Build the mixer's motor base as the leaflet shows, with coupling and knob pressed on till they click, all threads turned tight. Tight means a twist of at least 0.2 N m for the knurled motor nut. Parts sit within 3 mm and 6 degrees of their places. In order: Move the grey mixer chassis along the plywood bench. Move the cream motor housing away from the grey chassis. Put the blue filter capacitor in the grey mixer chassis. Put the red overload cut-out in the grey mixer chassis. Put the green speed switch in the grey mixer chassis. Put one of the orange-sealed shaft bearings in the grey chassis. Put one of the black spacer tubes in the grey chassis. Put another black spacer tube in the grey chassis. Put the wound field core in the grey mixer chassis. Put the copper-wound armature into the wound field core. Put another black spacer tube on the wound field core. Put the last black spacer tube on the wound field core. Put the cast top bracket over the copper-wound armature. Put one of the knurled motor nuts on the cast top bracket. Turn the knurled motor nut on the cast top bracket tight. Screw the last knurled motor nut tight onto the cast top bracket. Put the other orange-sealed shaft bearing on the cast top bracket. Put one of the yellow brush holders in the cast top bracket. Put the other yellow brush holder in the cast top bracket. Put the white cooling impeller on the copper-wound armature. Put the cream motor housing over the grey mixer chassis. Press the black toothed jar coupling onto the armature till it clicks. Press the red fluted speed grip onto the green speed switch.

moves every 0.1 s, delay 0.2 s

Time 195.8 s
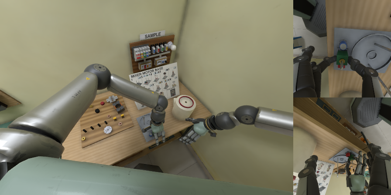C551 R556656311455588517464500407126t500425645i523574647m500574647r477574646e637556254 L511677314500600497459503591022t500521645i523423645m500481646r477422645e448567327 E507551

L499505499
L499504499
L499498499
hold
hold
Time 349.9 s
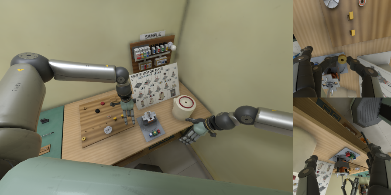C551 R557657311455588517464500407126t500425645i523574647m500574647r477574646e638556254 L470653339499600500484500599018t500519644i523419644m500484646r477416643e405552322 E507551

L530493488e530487507
L523495490
L515497493
L509498495
L504498497
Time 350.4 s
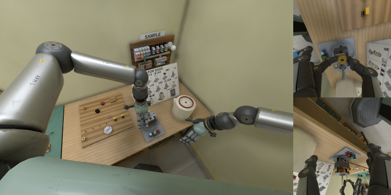C551 R557657311455588517464500407126t500425645i523574647m500574647r477574646e637556255 L490650332499600500484500599018t500519644i523419644m500484646r477416643e423547327 E507551

hold
hold
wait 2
L498500500
L497500500
hold
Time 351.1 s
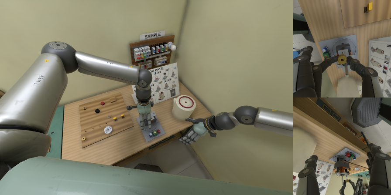C551 R557657311455588517464500407126t500425645i523574647m500574647r477574646e637556254 L493649331500600500485500599018t500519644i523419644m500484646r477416643e426547328 E507551

hold
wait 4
L499500500
L499501501500499499500
L499502501
L499503500
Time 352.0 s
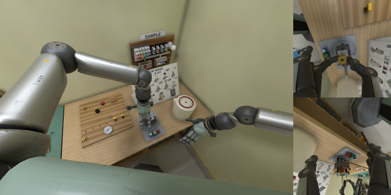C551 R557657311455588517464500407126t500425645i523574647m500574647r477574646e637556254 L492650331500600500485500599018t500519644i523419644m500484646r477416643e426547328 E507551

L499505499
L499505499
L499504499
L499504499
L499505498
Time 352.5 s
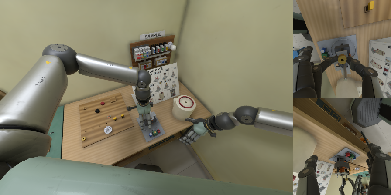C551 R557657311455588517464500407126t500425645i523574647m500574647r477574646e637556254 L492652332500600500484500599018t500519644i523419644m500484646r477416643e425549328 E507551

L499505498
L499505499
L499505499t500488495i500501500m500516494
L499503499
L499499499i500502501
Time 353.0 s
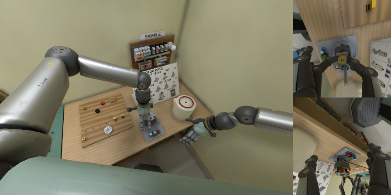C551 R557657311455588517464500407126t500425645i523574647m500574647r477574646e638556254 L492655332500600500484500599018t500520644i523419644m500484646r477416643e426551328 E507551

hold
hold
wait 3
Lt500492497m500511496r500497498
Lt500498499m500503499r500499500
Lt500501500m500499500
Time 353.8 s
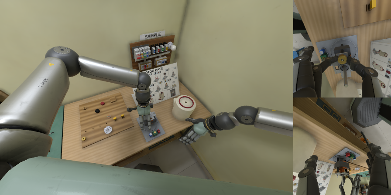C551 R557657311455588517464500407126t500425645i523574647m500574647r477574646e638556254 L492655332500600500484500599018t500519644i523421645m500484646r477416643e426551328 E507551

hold
Lt500501500m500499500
Lr500501501
Lt500503500i500496498m500496500r500497498
Lm500497500
Li500496498
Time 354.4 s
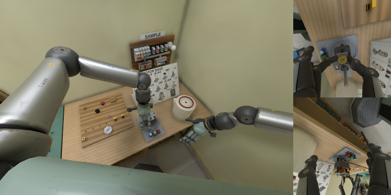C551 R557657311455588517464500407126t500425645i523574647m500574647r477574646e637556254 L492655332500600500484500599023t500522644i523421645m500481646r477415643e426551328 E507551

Li500489493m500499500r500494496
Li500486492m500499500r500488492
Lt500500501i500487491r500490493
L499500499500498500500t500499501i500487490m500500501r500485488
L499500499500493500500t500498500i500492494m500504499r500490491
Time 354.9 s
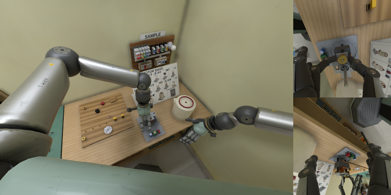C551 R557657311455588517464500407126t500425645i523574647m500574647r477574646e637556254 L492655332500600500484500599028t500524644i523408637m500478646r477410639e426551328 E507551

L499500499500485500500t500499500i500495496m500499500r500491492
L499499499500470500500m500499500r500493494
L499499499500458500500r500493494e499508500
L499500499500453500500i500499499r500496496e502499501
L499499499500453500500t500498500m500501500r500499499
